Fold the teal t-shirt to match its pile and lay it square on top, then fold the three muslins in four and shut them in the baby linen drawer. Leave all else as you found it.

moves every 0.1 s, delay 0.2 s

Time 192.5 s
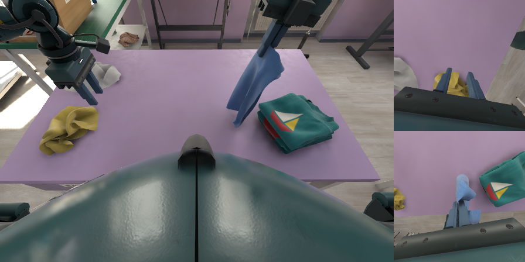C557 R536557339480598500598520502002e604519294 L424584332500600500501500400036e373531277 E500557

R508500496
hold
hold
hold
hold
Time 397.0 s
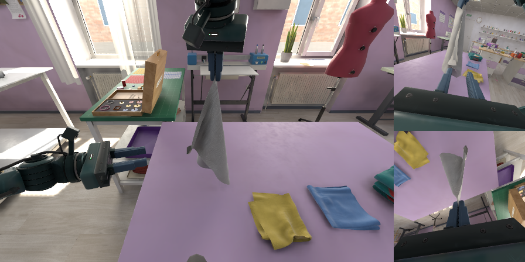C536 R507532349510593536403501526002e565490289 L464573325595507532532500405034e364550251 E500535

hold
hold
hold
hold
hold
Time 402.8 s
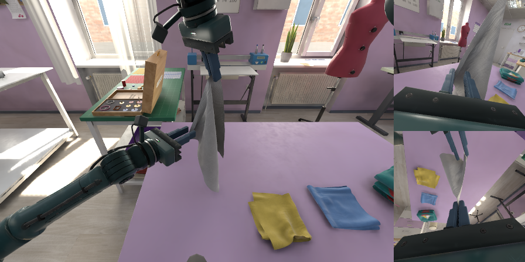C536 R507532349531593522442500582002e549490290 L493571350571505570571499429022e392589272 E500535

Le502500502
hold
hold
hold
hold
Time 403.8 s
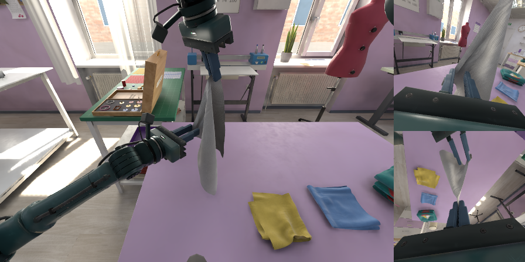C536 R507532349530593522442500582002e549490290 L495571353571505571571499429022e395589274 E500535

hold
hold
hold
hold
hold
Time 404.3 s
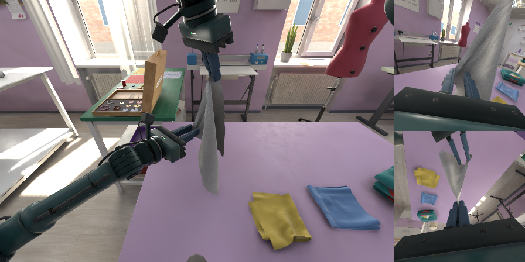C536 R507532349530593522442500582002e549490290 L495571353571505571571499429022e395589274 E500535

hold
L499500500500498500510
L498500501501496500500
L497500500501494500500
L496499501500493500500
L496499501500492500500
L497499501500491500500
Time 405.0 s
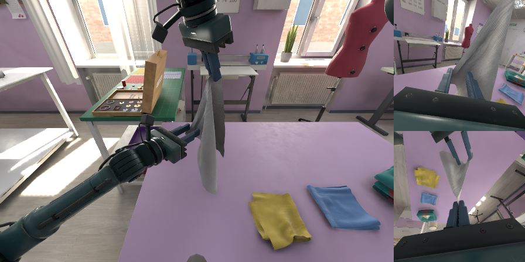C536 R507532349530593522442500582002e549490290 L494571353566505575575500434032e397592273 E500535

L498500501500491500500
L498499502500492500500
L499500502500492500500
L499500502500492500500
L500500502500493500500
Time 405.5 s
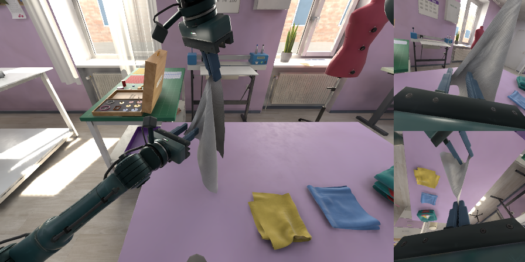C536 R507532349530593522442500582002e549490290 L492571354554505584584500446032e404599270 E500535

L500500501500495500500
hold
hold
hold
L500500500500500500482
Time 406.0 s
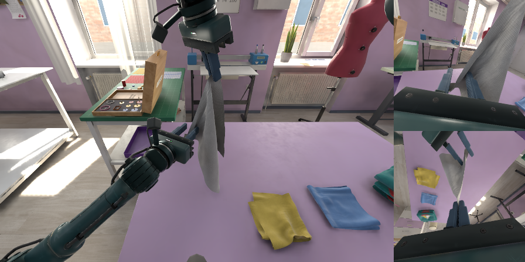C536 R507532349530593522442500582002e549490290 L492571354546505588589500454032e410603269 E500535

L501500500500500501476
L501500499
L502500499500500500500
L501500499
hold
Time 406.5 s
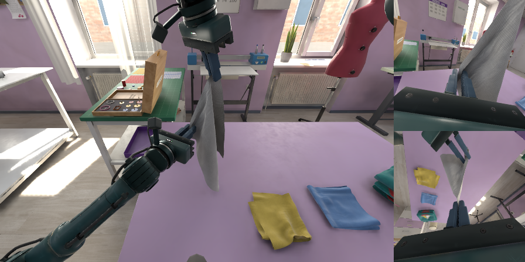C536 R507532349530593522442500582002e549490290 L492571354546505588589501454006e410603270 E500535

L499502500
L498504500
L498506500
L498506500
L498507500
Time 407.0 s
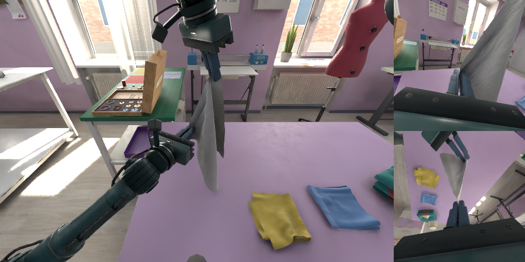C536 R507532349530593522442500582002e549490290 L492572354546505588589500454005e410603269 E500535

L497507499
L497507499
L498506500
L498506500
L498507500
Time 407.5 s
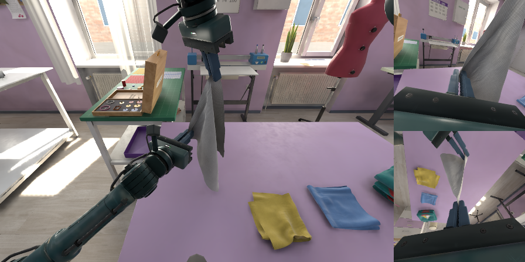C536 R507532349530593522442500582002e549490290 L491576353546505589589500454005e409604266 E500535

L498507500
L498507500
L498506500
L498505500
hold
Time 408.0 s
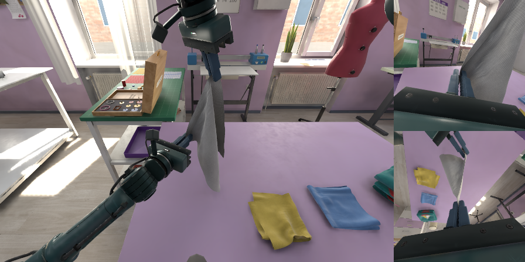C536 R507532349530593522442500582002e549490290 L490579353546505589589500454005e408605264 E500535

hold
hold
hold
hold
hold
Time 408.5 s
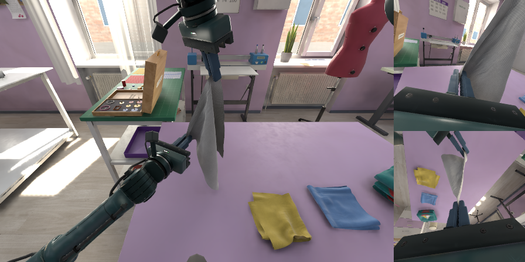C536 R507532349530593522442500582002e549490290 L490580354546505589589500454005e408605263 E500535

hold
hold
hold
hold
hold
hold
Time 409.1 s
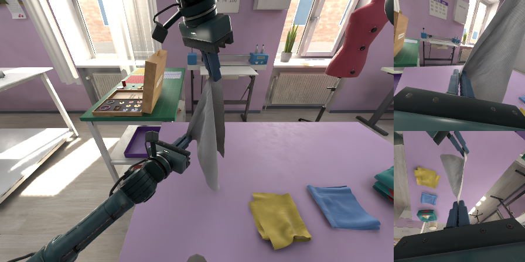C536 R507532349530593522442500582002e549490290 L490580354546505589589500454005e408605263 E500535

hold
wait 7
L500502500
L499504501
L499506502
L499506503e504503496
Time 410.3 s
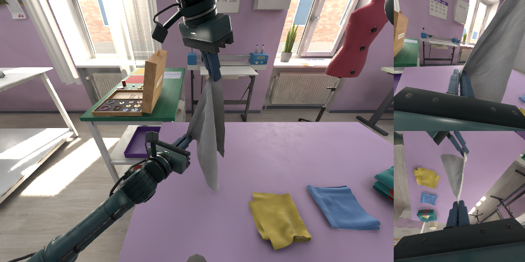C536 R507532349530593522442500582002e549490290 L490580354546505589589500454005e408605263 E500535

L500506503e504504496
L500505502e502502497
hold
L500501500
hold
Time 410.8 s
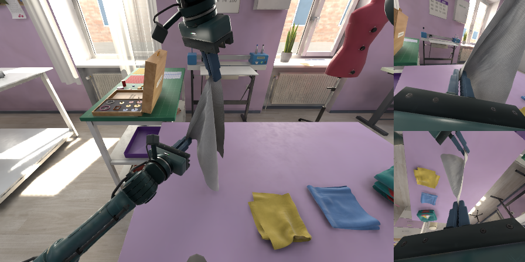C536 R507532349530593522442500582002e549490290 L489584355546505589589500454005e409607262 E500535

hold
L500499502500500500495
L501498503
hold
hold
hold
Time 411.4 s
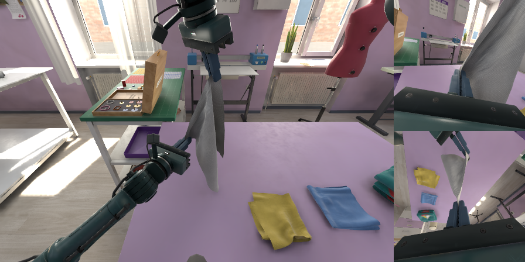C536 R507532349531593522442500582002e549490290 L490583356546505589589500454002e409606262 E500535

hold
hold
hold
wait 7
R500500500500501500500 L499500500500503500500
R501500500499502501500 L497500500499506501500
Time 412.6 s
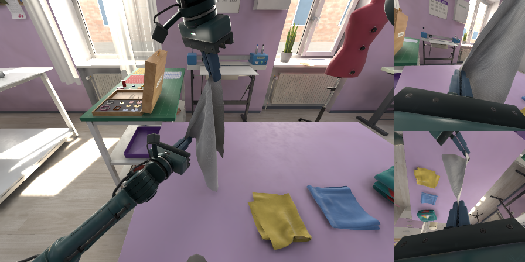C536 R507532349530593522442500582002e549490290 L490583356546505589589500454002e409606262 E500535

R502501501499504503500 L496500500498509502500
R502501502499505504500 L496500500498512503500
R503501502499505504500 L496500501498513503500
R502501501499505504500 L495500501497513503500
R502501501499505504500 L495499500497513503500
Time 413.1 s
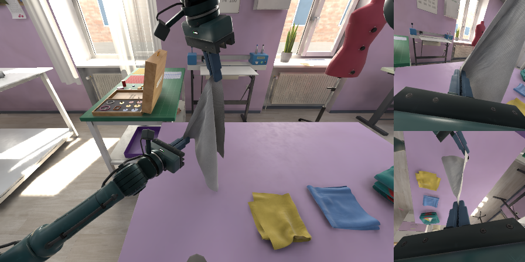C536 R508532349528594519447499585002e550491291 L488583356558509581581502441002e399599266 E500535

R503501501498505504500 L494499500497514503500
R504502502498505503500 L494499500497514503500
R504502502499505503500 L493498501497513502500
R503502502499505504500 L493498501497513502500
R503502502499505504500 L493498501498512502500
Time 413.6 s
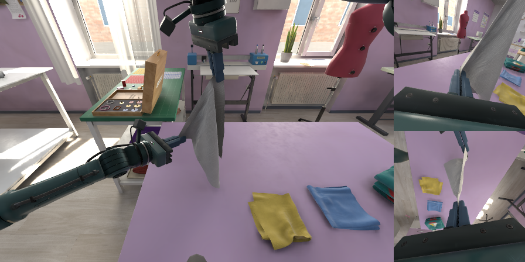C536 R510533350523596514455498589002e552492292 L486583356575515564565502424002e384577274 E500535

R504503502499505504500 L492498501498512503500e499434518
R504503502499506504500e503500500 L493499501497513503500
R504503503499506504500 L492498501497514503500
R504503503499505503500 L492497500497513503500
R505505503498505504500 L492498500498511503500
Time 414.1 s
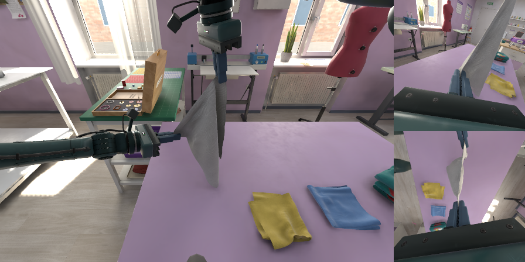C536 R511534351517598510464497593002e554493293 L482581356587521545546501411002e381544283 E500535

R505504503499505504500 L492497500498509503500
R505505503499505504500 L492497501498506504500
R504505503499505503500 L492496501499503505500
R504505504499505504500 L492495501499502508500e502484498
R504505504499506504500 L492494501498503511500e504480498
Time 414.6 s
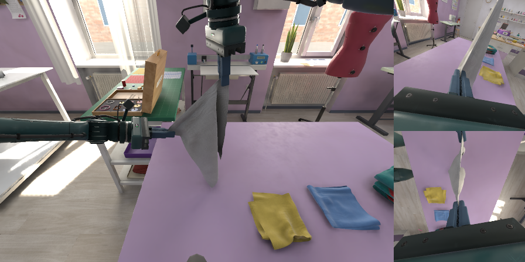C536 R514537353512599507472497596002e557495294 L477579357591528530531500405002e386530287 E500535

R505506503498505504500 L493494501498503513500e508475499
R505507503498505504500 L493493501498503513500e510474499
R504507503499505504500 L492493501498503513500e510476499
R504507503499506503500 L492492501498503513500e510478499
R504508503499505503500 L493492501498503512500e512479500
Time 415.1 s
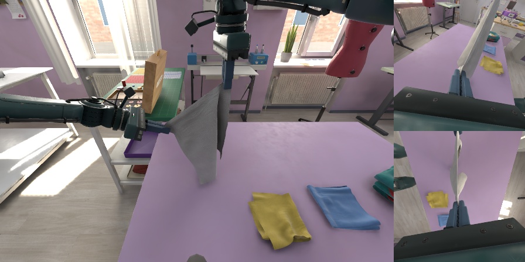C536 R516540354506600504481498598002e560497295 L474576357586544525527503404002e389519286 E500535

R504508504499505504500 L493492501497503512500e513481501
R503508504499505504500 L494491501497503513500e512483500
R503508503499506504500 L494491501498503513500e513483500
R503508503499505504500 L494491501498503513500e513485501
R503508503499505504500 L495491501498503513500e512488501
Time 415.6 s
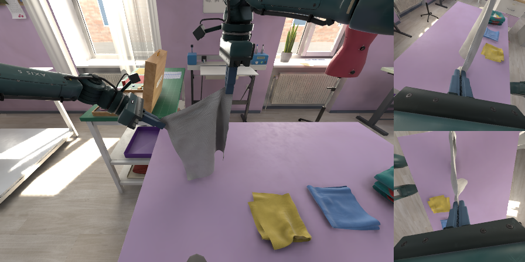C536 R518544356499600501491499600002e563499296 L469572358573565518521504402002e394509286 E500535

R503508503499504503500 L495490501498503513500e513490502
R502508503499504502500 L495490501498504512500e513491502
R502508503 L496490501498504512500e514492504
R502508502 L496491501498503513500e513494504
R502508502 L497491501498503513500e514495505
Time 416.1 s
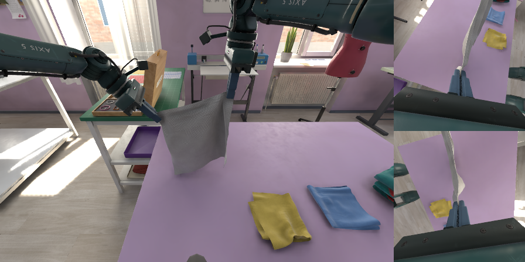C536 R519548358494600500499500600002e566502297 L466566359557581512514505401002e401502287 E500535

R502507502 L497491501498503513500e514496505
R501507502 L497491501498503512500e514497506
R501507502 L497491501498503513500e514498506
R501507502 L497492501498503513500e515499507
R501507502 L498492501498503513500e515500507
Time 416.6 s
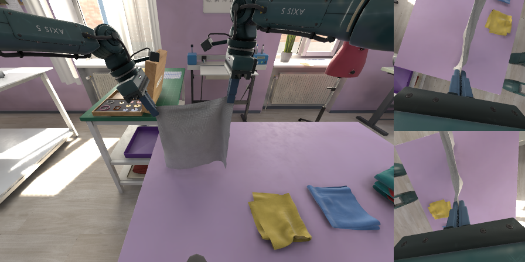C536 R520552359494600500499500600002e567503298 L465562359540591507508504400002e408500289 E500535

R501507501 L499493500498503512500e516501508
R501506501 L499493500498503512500e516502508
R501505501 L499493500498503511500e515502507
R500504501 L499493501498502508500e512502505
R500503501 L499496501499501504500e507501503
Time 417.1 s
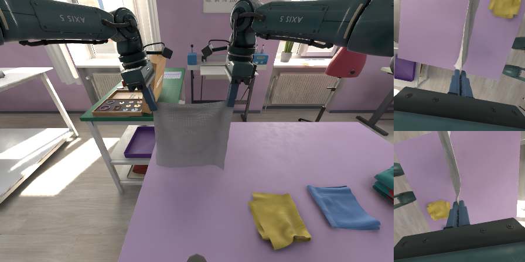C536 R520556360494600500499500600002e568505299 L464558359517599502502501400002e416500293 E500535

Le502500501
hold
L500500499500500500500
hold
L500500500
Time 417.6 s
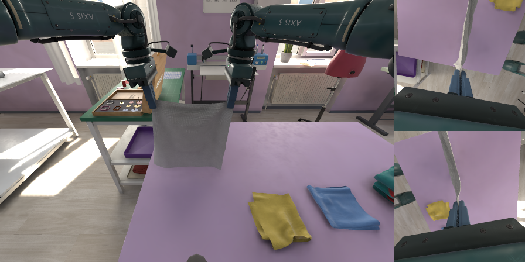C536 R520557360494600500499500600002e568505299 L463556360511599500501500400002e419500294 E500535

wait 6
E500510
E500535
E500564
E500581
E500576
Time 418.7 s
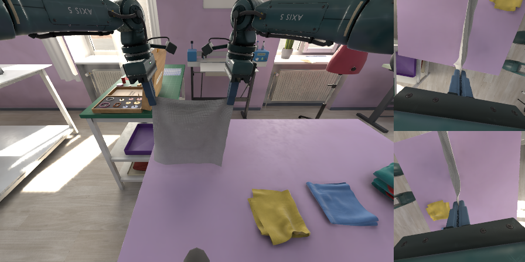C538 R520556360494600500499500600002e568505299 L464556360511599500501500400002e419499295 E500538

E500551
hold
hold
hold
hold
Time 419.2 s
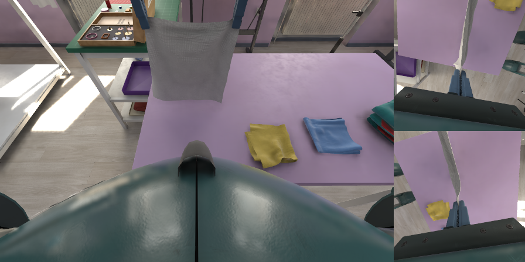C556 R521549364494600500499500600002e568498303 L464549364511599500501500400002e419493299 E500556

hold
hold
R500500495500500501500 L500500495
R501500490 L501500490500501501500e491500496
R502499486 L501499486e487501496
R502499484 L501499484
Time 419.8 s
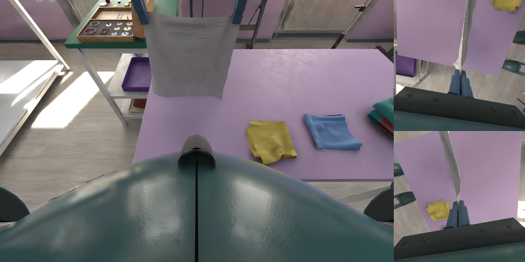C557 R521549363493600500499500600002e569497303 L464548363511599500501500400002e419492299 E500557

R501499483 L501499482
R501499481 L502499480
R502499479 L502498479
R502498478 L501498478
R501498477 L501498477
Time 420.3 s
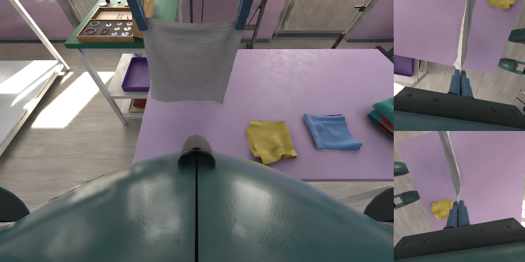C557 R521549354493600500499500600002e576494300 L464548354510600500500500400002e412490295 E500557

R501498476 L501499476
R501499475 L501498475
R501498475e512493487 L501498475
R501498474e512492487 L501497474e491492486
R501497474e512493487 L501497474e492491486
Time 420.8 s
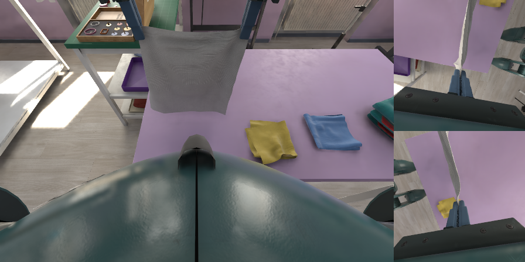C557 R522548342493600500499500600002e583491294 L465547342510599500500500400002e406487289 E500557

R502497473e513495488 L502497473
R502498474e512496488 L502499474
R501499475e511496489 L501499475
R501501475e510496489 L501500475
R501502476 L501502476
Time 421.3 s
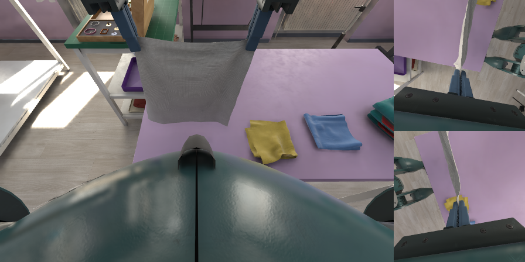C557 R523546330493600500499500600002e590488288 L465546330510600500500500400002e401483282 E500557

R501503478 L501503478
R501504480 L501504480
R501506482 L501506482
R502507484 L501507483
R502508485 L501508485
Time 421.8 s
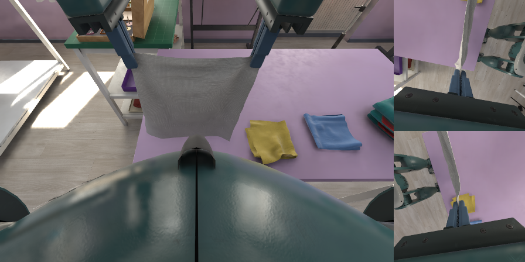C557 R524548318493600500499500600002e594487283 L466547318510600500500500400002e397482277 E500557

R501507487 L501507487
R501506489 L501506489
R501504494 L501504493
hold
hold
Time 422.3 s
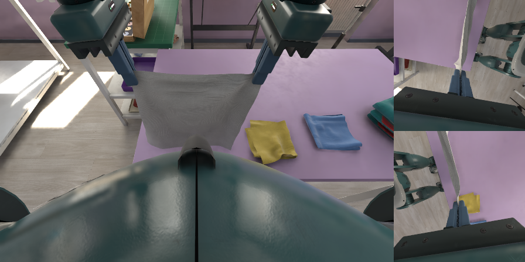C557 R525552310493600500499500600002e597487281 L466551310510599500500500400002e395482275 E500557

R500501500 L500501501
R500504501499500501500 L500504502e502499501
R500508504 L500508504499500500500e503500503
R500511506499500500500e497501504 L500510506
R500512507499500500500 L500511507498500500500
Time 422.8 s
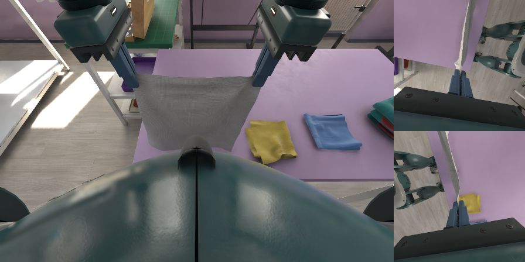C557 R525553310492600499499501600002e598488281 L467552310510599500500500400002e395482275 E500557

R500511509498500500500 L499511509
R500510511 L500510511498500500500
R500508513499500500500 L500509513
R500507515499500500500 L500508515499500500500
R500507517 L500507517499500500500
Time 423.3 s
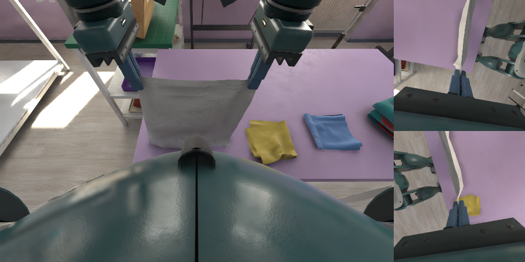C557 R525558314492600497499503600002e596490284 L466558315510599497500497400002e397484279 E500557

R500507519499500500500 L500507518
R500507519498500500500 L500507519498500500500
R500507519 L500507519
R500508519499501500500 L500508519499500500500
R500508520499501500500 L499508519499501500500e509505511
